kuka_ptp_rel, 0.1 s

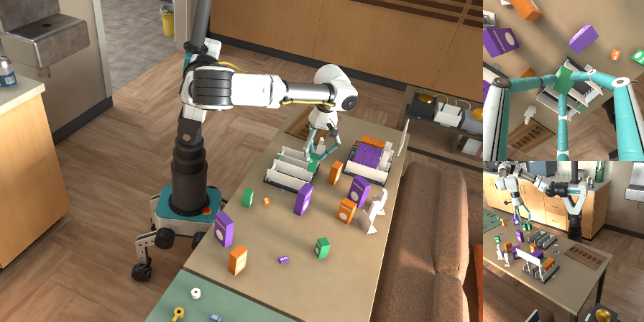R joints -6 122 16 109 -56 75 36, 467 -313 985, 4 11 -99, -98 21 -2, 28, tips 0 -18 198, 19 9 199, -20 10 199. Torso joints 236. Base. Camera 236 -1366 1781, 0 78 -63, 99 7 8

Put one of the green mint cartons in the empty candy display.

PTP_REL {A1 0.56, A2 1.23, A3 0.70, A4 3.33, A5 0.74, A6 -2.17, A7 4.31}
GRIP(13.4)
